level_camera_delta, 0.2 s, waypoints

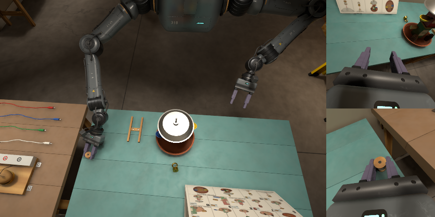R -415 977 258, -33 53 -78, -92 0 39, 31. L 362 858 488, -33 57 -75, -91 0 40, 56. Base. Camera 995, -2 88 48, 100 3 0

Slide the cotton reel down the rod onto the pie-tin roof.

R501494500500500500491 L500500500 B500500500
